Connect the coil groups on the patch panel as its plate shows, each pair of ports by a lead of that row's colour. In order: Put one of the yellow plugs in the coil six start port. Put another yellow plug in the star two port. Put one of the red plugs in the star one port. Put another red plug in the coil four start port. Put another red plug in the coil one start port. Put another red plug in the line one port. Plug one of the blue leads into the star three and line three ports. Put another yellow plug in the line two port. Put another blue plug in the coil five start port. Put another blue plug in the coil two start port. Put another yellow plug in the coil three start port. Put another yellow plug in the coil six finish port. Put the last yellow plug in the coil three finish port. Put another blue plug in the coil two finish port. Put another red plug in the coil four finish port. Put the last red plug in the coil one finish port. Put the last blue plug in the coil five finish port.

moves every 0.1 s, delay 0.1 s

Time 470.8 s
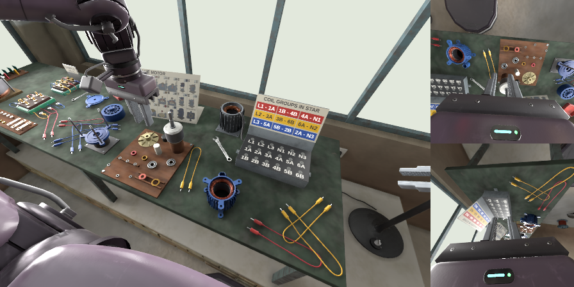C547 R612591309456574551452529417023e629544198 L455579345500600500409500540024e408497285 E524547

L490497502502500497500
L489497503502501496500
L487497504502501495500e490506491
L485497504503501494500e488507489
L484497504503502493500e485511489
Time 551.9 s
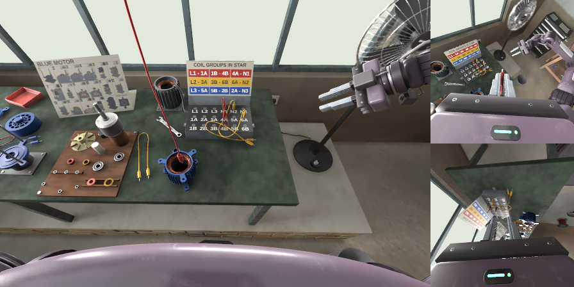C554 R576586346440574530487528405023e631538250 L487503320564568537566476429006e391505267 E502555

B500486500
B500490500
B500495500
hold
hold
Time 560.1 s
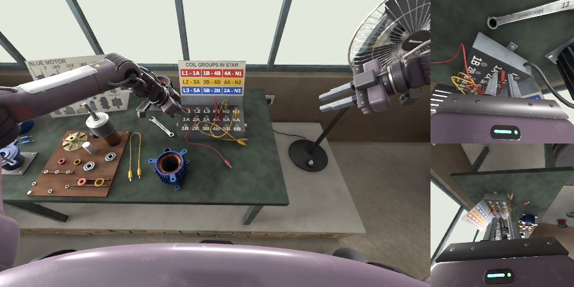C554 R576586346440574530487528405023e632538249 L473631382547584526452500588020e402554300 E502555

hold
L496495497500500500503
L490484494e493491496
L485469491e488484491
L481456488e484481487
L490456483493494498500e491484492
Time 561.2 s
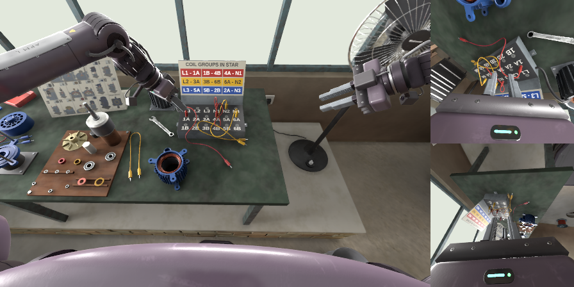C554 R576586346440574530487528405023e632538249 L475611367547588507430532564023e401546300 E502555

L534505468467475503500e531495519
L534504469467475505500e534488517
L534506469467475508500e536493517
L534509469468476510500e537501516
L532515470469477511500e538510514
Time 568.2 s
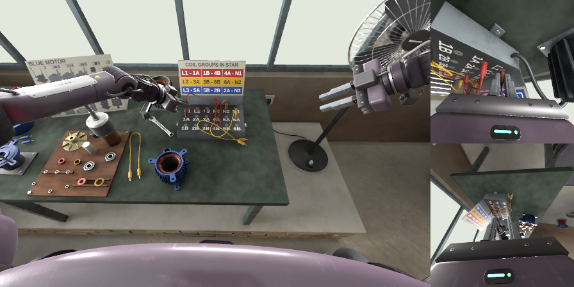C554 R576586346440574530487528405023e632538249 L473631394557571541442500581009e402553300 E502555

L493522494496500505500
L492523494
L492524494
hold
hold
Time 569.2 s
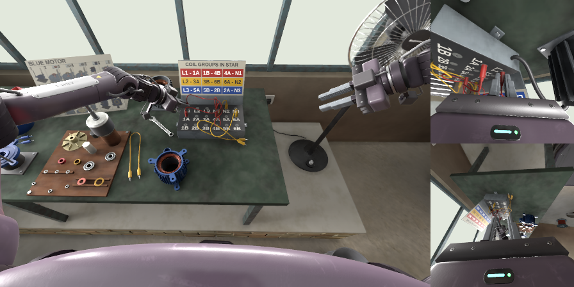C554 R576586346440574530487527405023e632538250 L473631393558571540442501582009e402554301 E502555

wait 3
L500497499
hold
hold
L500497499500500500511
hold
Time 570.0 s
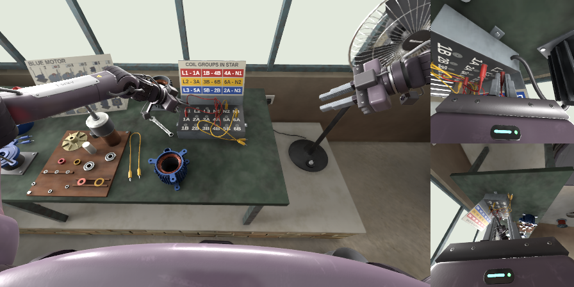C554 R576585346440574530487528405023e632538249 L473632393557572540442501582009e402553300 E502555

hold
hold
hold
hold
L495496497500500500503
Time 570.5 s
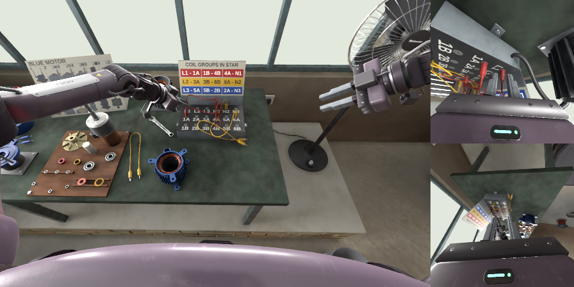C554 R576585346440574530487528405023e632538249 L473631394557572540442500582020e402553301 E502555

L489487492e491492495
L483473487e483485488
L478460483e477480481
L482456480503506503500e480480481
L494462475509517509500e487478485
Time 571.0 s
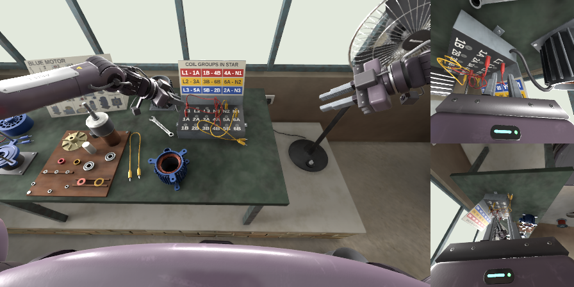C554 R576585346440574530487528405023e632538249 L467620389557572540442500581023e395547294 E502555

L506472473514525514500
L512483472516530516500
L514489472516533516500
L515492472517534515500
L516493472517534514500e504484500
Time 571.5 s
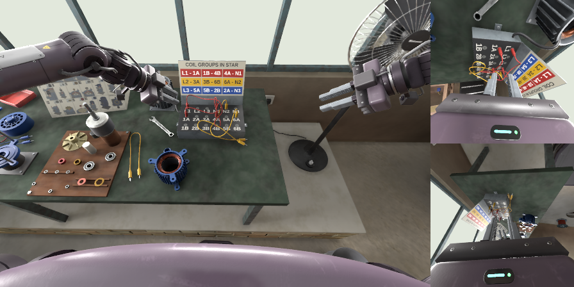C554 R576586346440574530487528405023e632538249 L470606373556577531495465594023e391536288 E502555

L515494472517534513500e505483500
L516493472517535513500e506484501
L516494472516535512500e506485501
L515494472516535511500e507485501
L515493472516536510500e507485501
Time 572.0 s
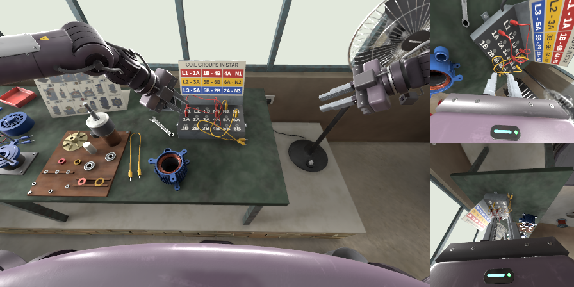C554 R576586346440574530487528405023e632538249 L478603360554581522554447565023e392528288 E502555

L515493472516536509500e507486501
L515494472516536508500e508486501
L515494472515537507500e510486502
L516493472515537506500e508493504
L516493472515537505500
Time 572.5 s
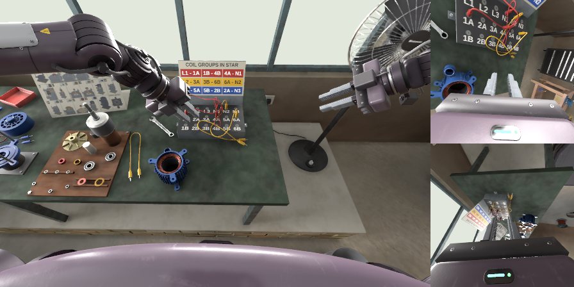C554 R576586346440574530487528405023e632538249 L487600345551585511586449498023e396520287 E502555

L515494473515537504500
L515494473514538503500
L515494472514538502500
L514495474514538501500
L513497475514538500500e513487502
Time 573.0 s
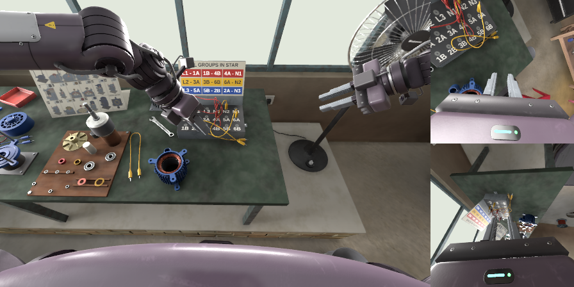C554 R576586346440574530487528405023e632538249 L495597331548588500562465430023e400515288 E502555

L512499476513538499500e514487502
L511501478513539498500e513489503
L510503481513538497500
L508506484512536496500
L506506487510530496500
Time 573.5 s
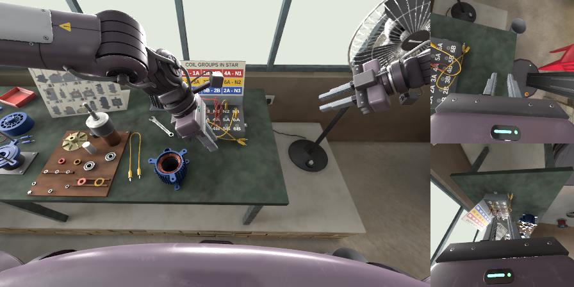C554 R576586346440574530487528405023e631538250 L502597319546588488497488401023e407509290 E502555

L504504491507520497500
L501503495504511499500
hold
L499499499500501499500
L499499499
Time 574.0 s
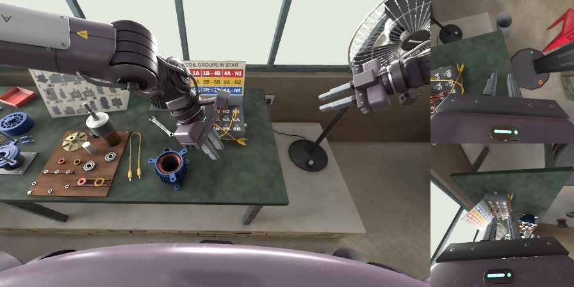C554 R576586346440574530487528405023e631538250 L505599315544588483464500407023e410508291 E502555

L499499499500500500500
B500501500
B500505500
B500510500
L497500499 B500516500
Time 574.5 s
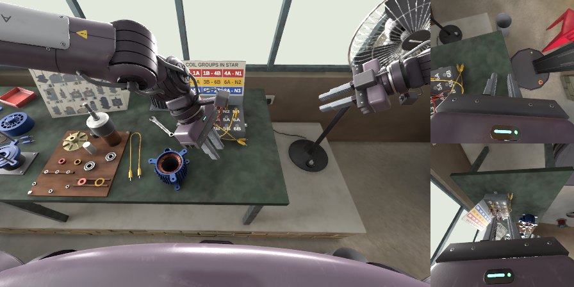C554 R576586346440574530487528405023e631538250 L504599315544588483463500407023e410508291 E502555

B499522500
B499527500
B499532500
B500537500
B499542500
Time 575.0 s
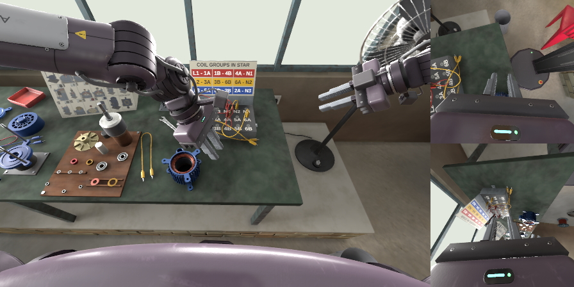C554 R575586346440574530487528405023e631538250 L504599315544588483463500407023e410508291 E502555

B499546500
B499550500
B499554500
B499558500
B499561500
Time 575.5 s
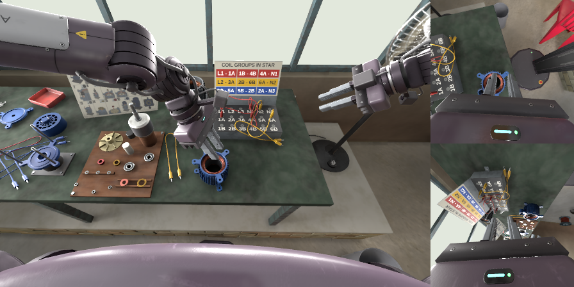C554 R575586346440574530487528405023e631538250 L504599315544588483463500407023e410508291 E502555

B499564500
B499566501
B499569501
B498571500
B498572500
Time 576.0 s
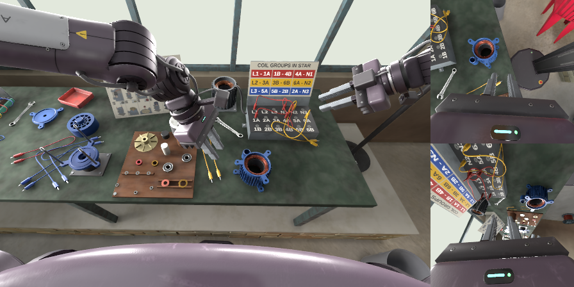C554 R576586346440574530487528405023e631538250 L504599315544588483463500407023e410508291 E502555

B499572500
B499573500
B499573500
B498573500
B498573500
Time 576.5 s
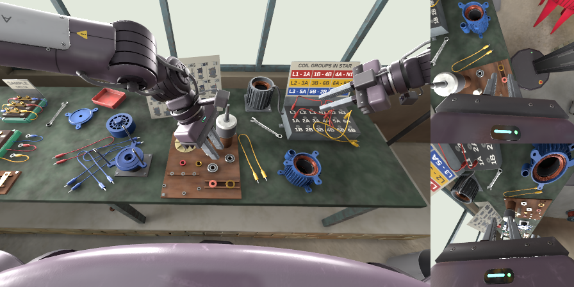C554 R576586346440574530487528405023e631538250 L505599315544588483463500407023e410508291 E502555

B498571500
B499569500
B499568500
B499566500
B499563500
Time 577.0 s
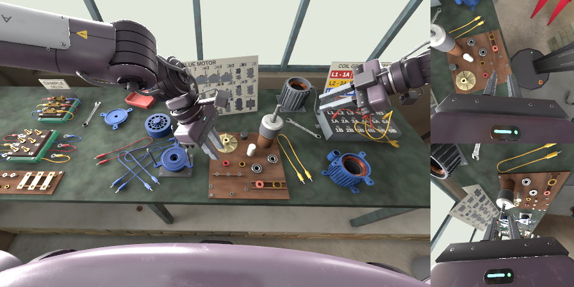C554 R576586346440574530487528405023e632538250 L505599315544588483463500407023e410508291 E502555

B499559500
B499556500
B499552500
B499548500
B499544500
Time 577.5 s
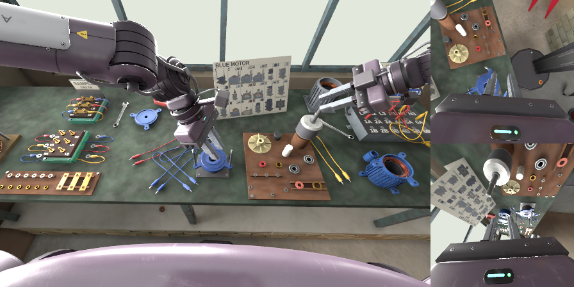C554 R576586346440574530487528405023e632538250 L505599315544588483463500407023e411508291 E502555

B499540500
B499535500
B499530501
B500524500
B500519500
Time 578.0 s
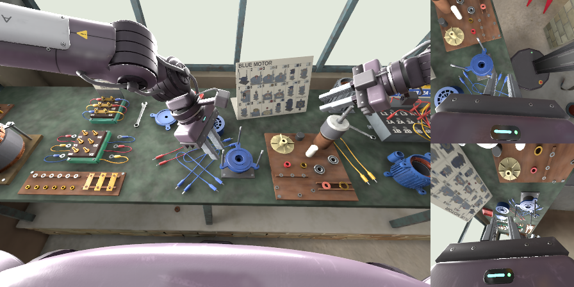C554 R576586346440574530487528405023e631538250 L505599315544588483463500407023e410508291 E502555

B500514500
B500508500
hold
hold
hold
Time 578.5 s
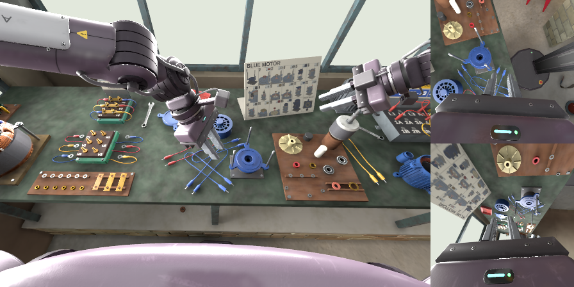C554 R576586346440574530487528405023e632538250 L505599315544588483463500407023e411508291 E502555

hold
hold
L498500499500500499500
L500501499498500495500
L502503500496500490500e484522505
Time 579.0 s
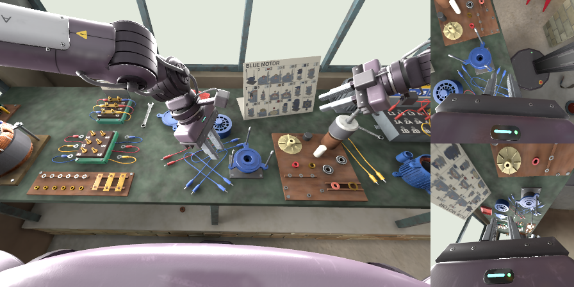C554 R576586346440574530487528405023e632538250 L505599315544588483463500407023e410508291 E502555

L503507500494500484500e476536506
L504512501492499480500e476542506
L504522501492499479500e480546507
L505531501493500480500e486551509
L505542501495500486500
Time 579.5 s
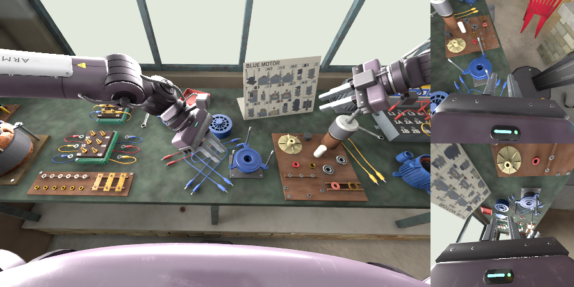C554 R576586346440574530487528405023e632538250 L507606315568568473464500407023e399527294 E502555

L505551501497500492500
L504552501e509539514
L503548500500499499500e509535511
L502535499500499499500
L501521500
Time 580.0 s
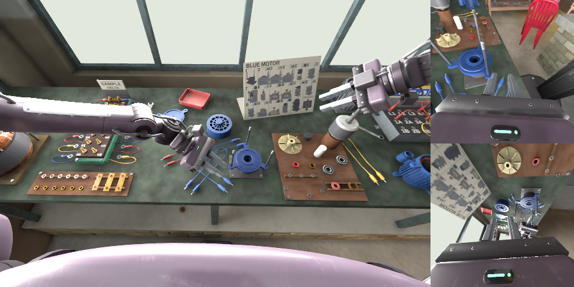C554 R576586346440574530487528405023e632538249 L510631316577556470464500407023e401548300 E502555

L500509500
hold
hold
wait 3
L498500500
hold
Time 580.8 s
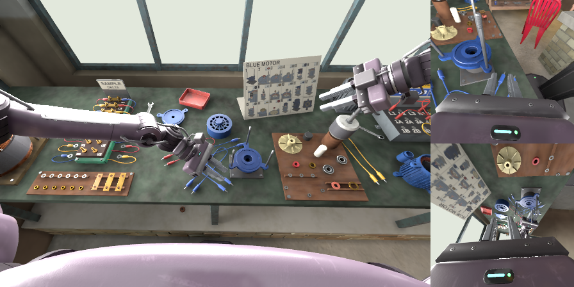C554 R576585346440574530487528405023e632538249 L510637316578556470464500407023e403552302 E502555

hold
L499500499
hold
L500500499500501500500
L503504497500503500500
L506508496500506500500
L507512495500507500500
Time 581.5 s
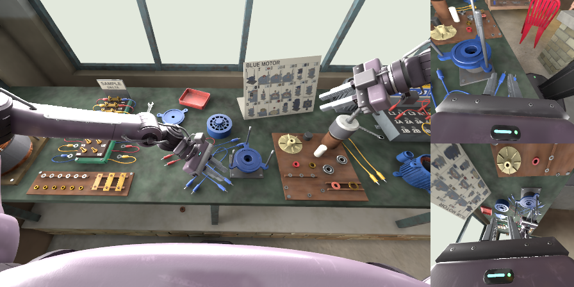C554 R576585346440574530487528405023e632538250 L511638316577556469462500407023e404552302 E502555

L506514496500506500500
L503512497
L501508499
hold
L499502499501500501477
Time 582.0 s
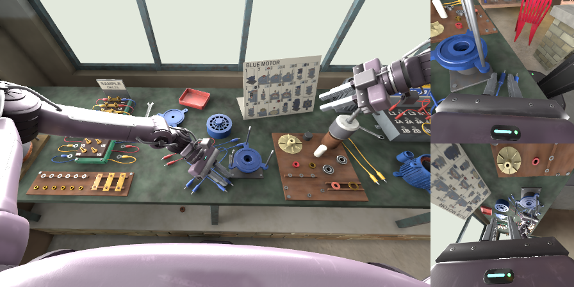C554 R576585346440574530487528405023e632538249 L513644315574555462455500411023e411555306 E502555

hold
hold
hold
L500501499499500500500
hold
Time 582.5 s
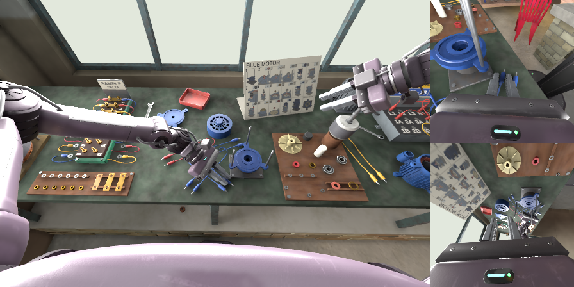C554 R576585346440574530487528405023e632538250 L513645315574556462454500411010e411555306 E502555

hold
hold
R493501497503493497500 L497490501
R486502495506485494500 L492479504500499501500
R477503492510476491500 L484468508497495504500
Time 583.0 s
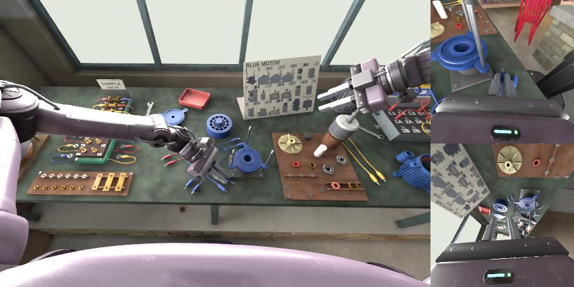C554 R574586346440575528495531405023e631538250 L512642315574556462455499411009e410554306 E502555

R471504489513468489500 L476462512492491507500
R469505488513465490500 L470465517488486510500
R469505489513465491500 L467472522485482513500
R470506490513465493500 L467478524483479515500
R470506489513464495500 L467482525483477516500
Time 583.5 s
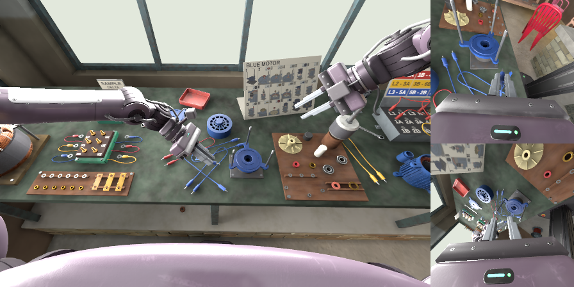C554 R559589341443581510554547430023e627530260 L498625325572562469480475405009e399544298 E502555

R470506489512463497500 L467486525483476515500
R470505489512463498500 L467489526483475514500e495490494
R470505490512463500500 L467494529483474513500
R470505489512463502500 L468499530484473513500
R470505489511464504500 L469505531484473512500
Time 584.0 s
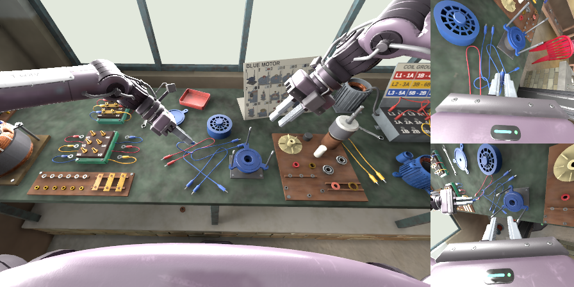C554 R543593335446583489584554493023e618522273 L480620340566572479534447422009e394539293 E502555

R470505489511464505500 L470509531486473511500
R471505490511463507500e472488523 L473513530487474510500
R471505489510463509500e470489523 L476513528489477508500
R471505489510464511500 L482510520492483505500
R471506489509465512500 L489506512495489503500
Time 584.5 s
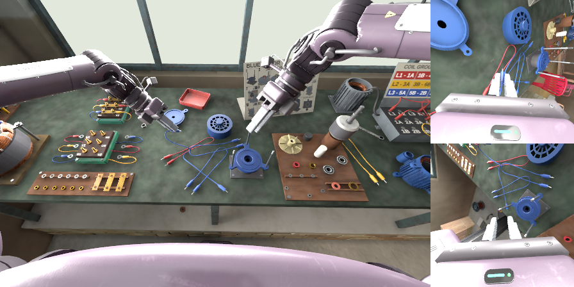C554 R526596330450581469558558558023e605516284 L465626356560580490572441463009e396541295 E502555

R471505489509465513500 L496502505498495502500
R470505489509466515500
R471505489508467517500
R472505489507467519500
R471505490507467520500 L500499499
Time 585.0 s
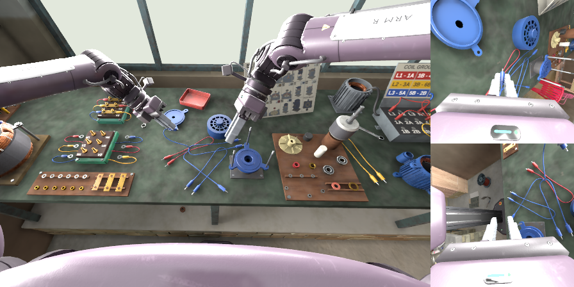C554 R510599324455574450493553585023e590515295 L463627359558581491576442470009e397542296 E502555

R471506490507468521500
R471508489507470523500
R471512489506471524500
R472521489505473524500
R473530490504476523500
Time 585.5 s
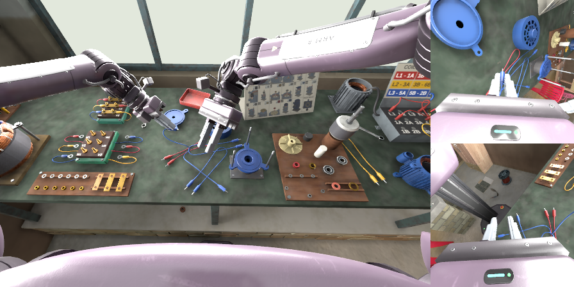C554 R494605319461564433429525566023e573520303 L463627359559581491575442470009e397542296 E502555

R479540492503483518500
R485549494502489512500
R489552495501494507500
R492548495501496505500
R495535497501498503500
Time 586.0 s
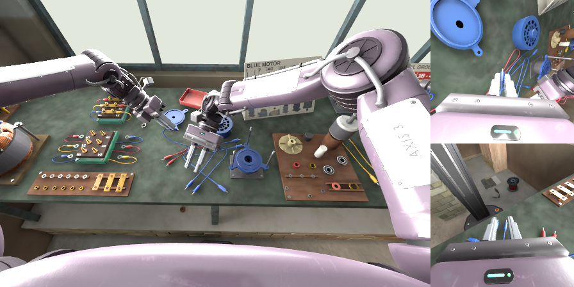C554 R484629316464556426411503545023e558539310 L464627359559581491575442470009e398541296 E502555

R497522498501499501500
R499510499
hold
hold
hold
hold
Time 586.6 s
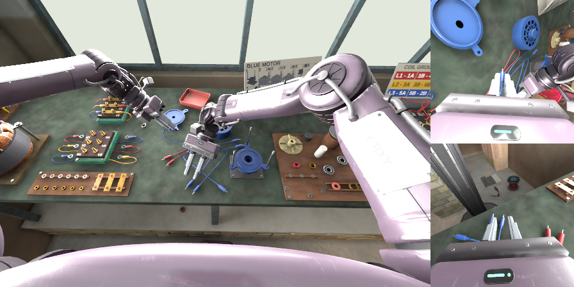C554 R482638315464556425410501544023e553547310 L464627359559581491575442470009e398542296 E502555

hold
R503499499 L502499498
L503499498
hold
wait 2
R500504495500500501500
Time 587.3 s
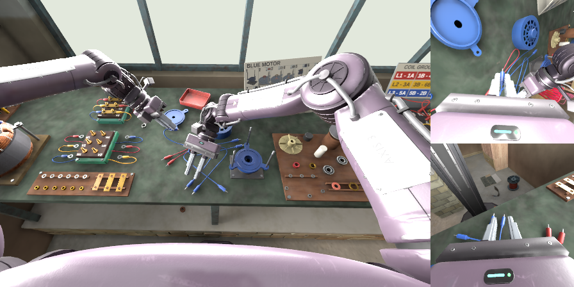C554 R483638316464556425410501544023e554547310 L464627359559581491575442470009e398542296 E502555

R498509492
R498512491
R498513492
R499512495
R500508497
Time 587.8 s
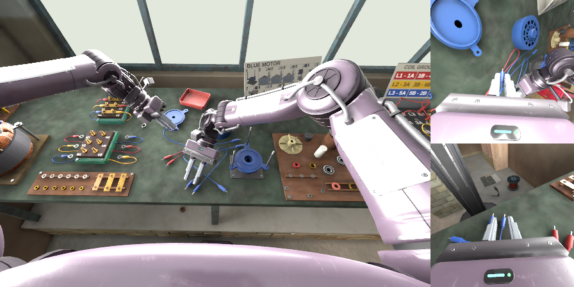C554 R482643312464556425410500544023e553550310 L464627359559581491575442470009e398542296 E502555

hold
hold
R501500499500500501476
hold
hold
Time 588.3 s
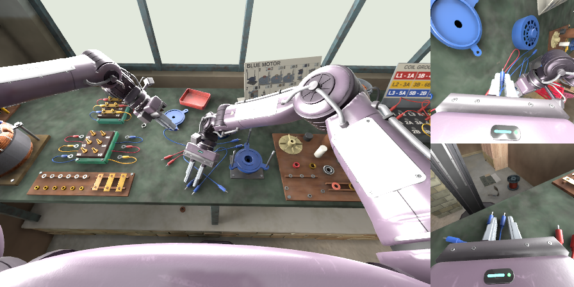C554 R482645312464556425410500544023e552552310 L464627359559581491575442470009e398542296 E502555

hold
hold
hold
hold
hold
R500492499501502499500
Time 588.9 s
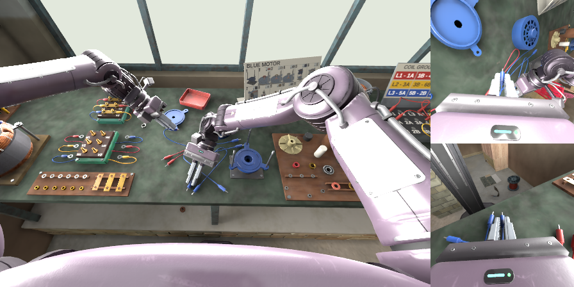C554 R482645312464555425410500544009e552552310 L464627359559581491575442470009e398542296 E502555

R500482500501504496500
R502468503501508491500
R505457506501512486500
R507452509502517483500
R508452512502521481500
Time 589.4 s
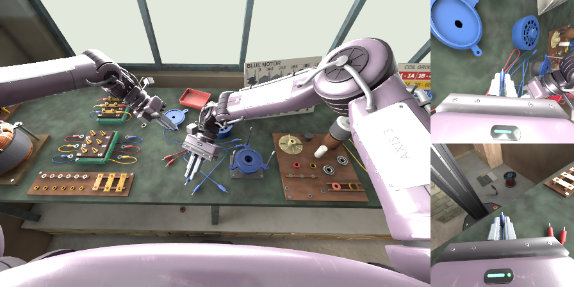C554 R482633314463561431417510554009e558539310 L464627359559581491575442470009e398542296 E502555

R509455514501523480500
R509457515501525480500
R509458515501527482500
R509457515502528483500
R510457515501529485500
